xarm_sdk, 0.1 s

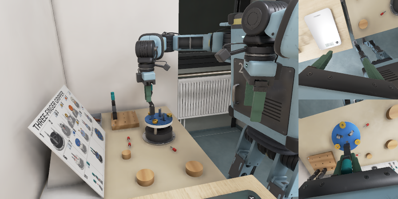R 443 -219 198, -1 0 -100, 9 100 0, 19. L 291 194 282, 0 0 -100, -57 -82 0, 94. Base. Camera 663 553 473, -26 -91 -33, -96 29 -4
right.set_servo_cartesian([442.9, -219.0, 198.4, -180.0, -0.3, 174.7])
right.set_gripper_position(146)
left.set_servo_cartesian([290.8, 193.9, 281.9, -179.8, -0.1, -34.6])
left.set_gripper_position(729)
base.move(0.0, 0.0, 0.0)

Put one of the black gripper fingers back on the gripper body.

right.set_servo_cartesian([442.9, -219.0, 193.4, -180.0, -0.3, 174.7])
right.set_gripper_position(0)
